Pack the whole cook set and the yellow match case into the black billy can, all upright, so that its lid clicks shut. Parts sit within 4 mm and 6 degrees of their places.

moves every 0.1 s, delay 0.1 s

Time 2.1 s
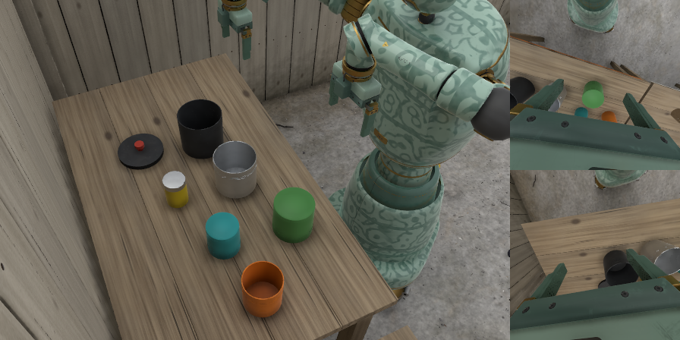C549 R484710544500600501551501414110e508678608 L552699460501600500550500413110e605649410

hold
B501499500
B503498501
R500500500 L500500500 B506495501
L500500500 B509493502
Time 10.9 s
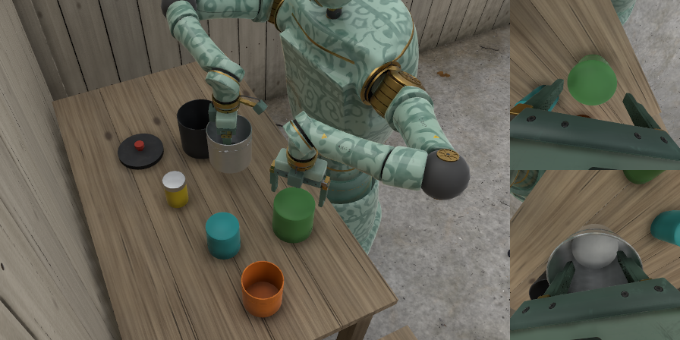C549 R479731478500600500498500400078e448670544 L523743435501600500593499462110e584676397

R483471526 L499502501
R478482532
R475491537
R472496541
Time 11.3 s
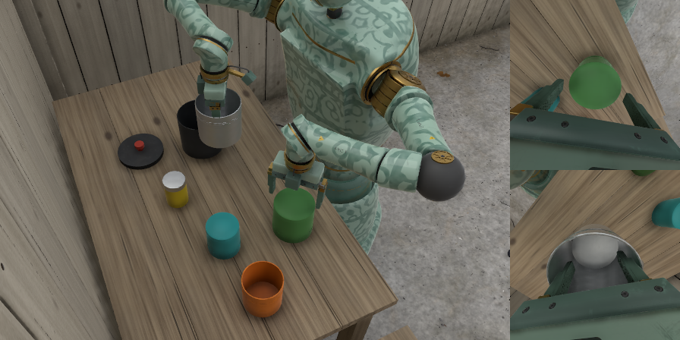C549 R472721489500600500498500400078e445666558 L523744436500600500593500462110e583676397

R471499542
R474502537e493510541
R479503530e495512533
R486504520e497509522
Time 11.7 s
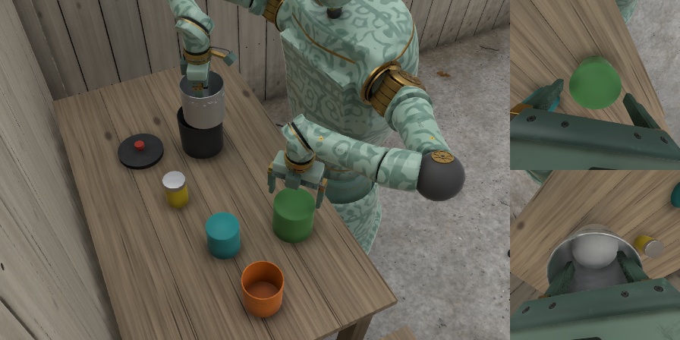C549 R462721503500600500498500400078e442668573 L523744436500600500593500462110e583676397

R492504512
R497502506
hold
hold
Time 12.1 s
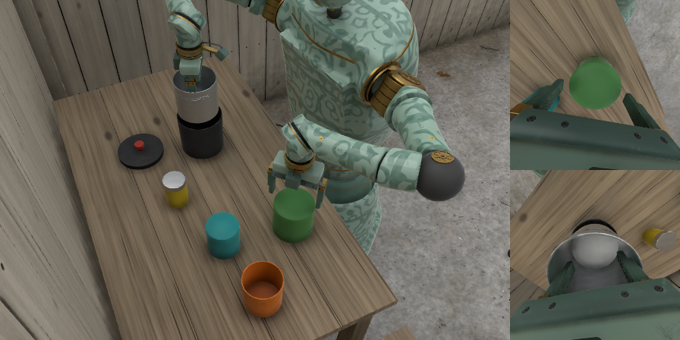C549 R458722509500600500498500400078e441671579 L523744436500600500593500462110e583676397

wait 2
R501503500 L501500499
R501507500 L500501498
R501513500 L500503498
R500517501 L500506498
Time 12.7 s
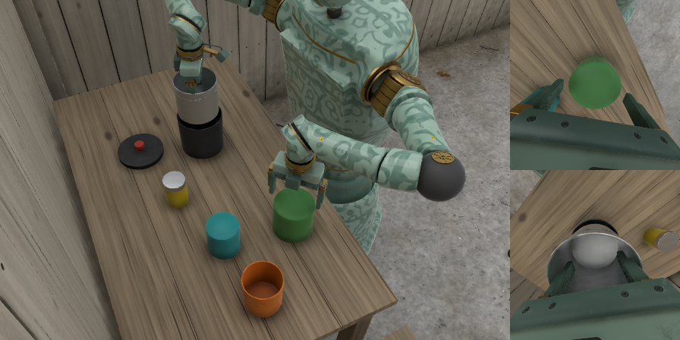C549 R458724509500600500498500400078e441672579 L523744435500600500593500462110e584676397

R500519501 L501509498
R501521500 L501512499
R501525500 L501514500
R500530500 L500515500
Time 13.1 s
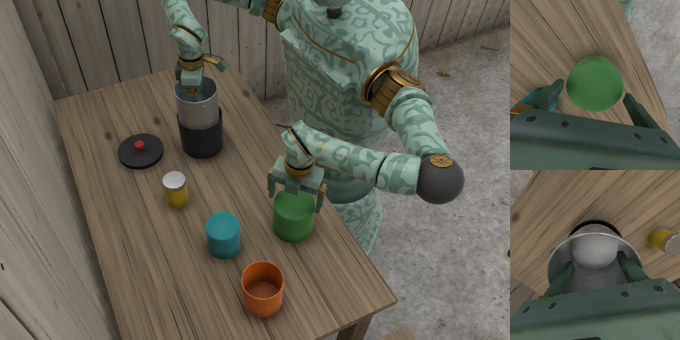C549 R458732509500600500498500400078e440677579 L523748435500600500592500462110e583678397

R500535501 L500514500
R501538501 L500513500
R501535501 L501510500
R500530500 L501506500
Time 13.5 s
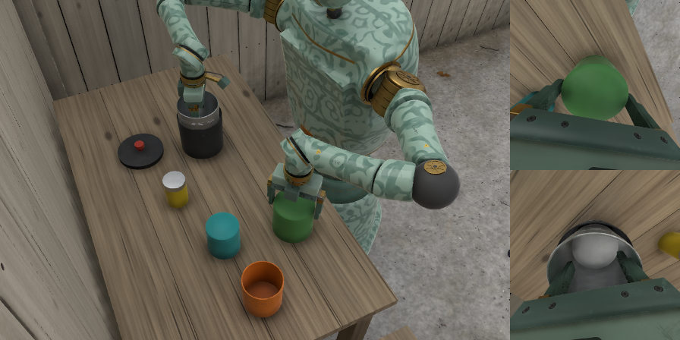C549 R458749509501600500498500400078e438688578 L522755434500600500593500462110e582682396

R500520500
R501510500 L500500501
R501503501
hold
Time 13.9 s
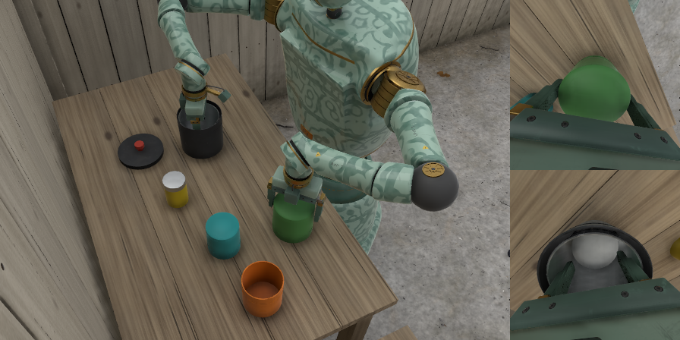C549 R458757509500600500498500400078e438692578 L523756435500600500593500462110e582682396

L501500500500500500488
hold
hold
hold
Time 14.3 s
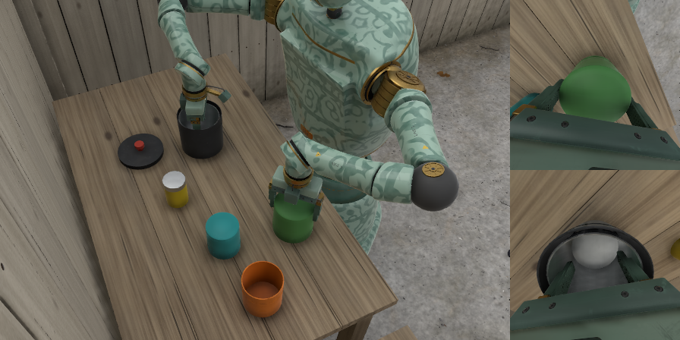C549 R458757509500600500498500400078e438692578 L523756434500600500593500462103e582682396

L500499500500500500493
L500499500500500500504
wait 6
L501499501
hold
hold
hold
R500500500500501501490 L500493501
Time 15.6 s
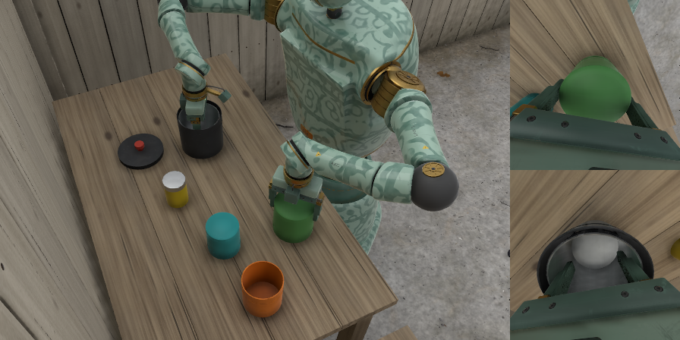C549 R458757509500600500498500400078e438692578 L523756435500600500592500462103e582682396

R500499500500501501490 L500487501
R500494500500500500490 L497480504503500502500
R501486500500499500493e500495502 L494476507506500504500
R501473500 L491475510510499506500
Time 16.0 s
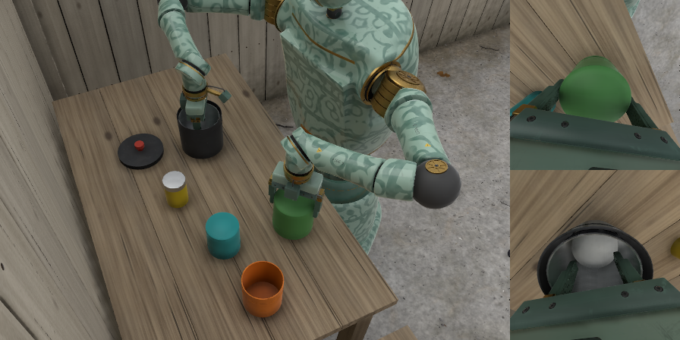C549 R458756509500600500497500400066e438691578 L522751435499600502592502462103e583680396

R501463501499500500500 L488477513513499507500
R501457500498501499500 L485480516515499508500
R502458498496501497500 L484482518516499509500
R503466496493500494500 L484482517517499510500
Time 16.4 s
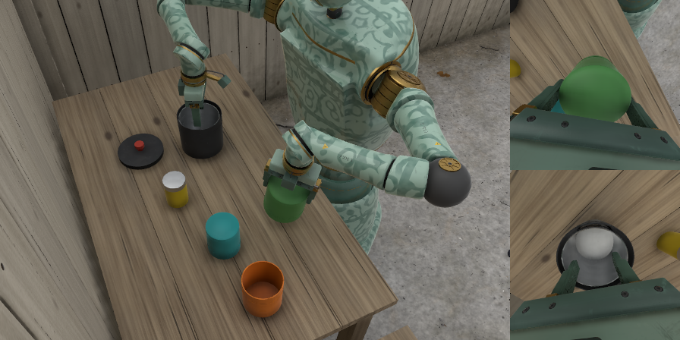C549 R458740509501600498497498400061e439681580 L516741441488597522592519466103e588681397

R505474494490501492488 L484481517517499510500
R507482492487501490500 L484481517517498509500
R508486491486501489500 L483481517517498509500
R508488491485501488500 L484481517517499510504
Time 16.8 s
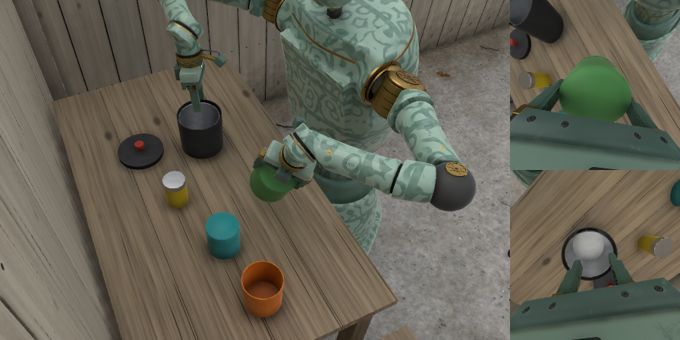C549 R460730506513598482495483402049e440683587 L509733448475586544589539475102e591684396

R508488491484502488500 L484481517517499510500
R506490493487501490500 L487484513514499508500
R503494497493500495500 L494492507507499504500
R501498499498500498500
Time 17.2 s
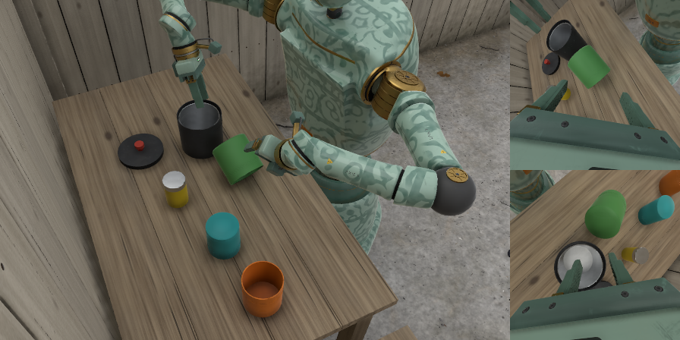C549 R463725503526589464490466407049e440688593 L503726455465571560583553486096e591686396

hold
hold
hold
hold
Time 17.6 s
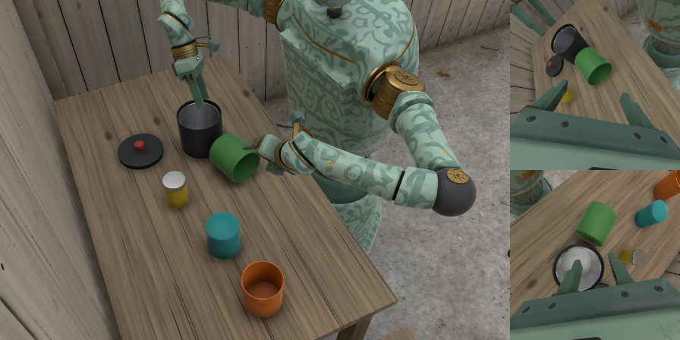C549 R463725503527589463489465407049e440688593 L503726455464571561583554487096e592686396

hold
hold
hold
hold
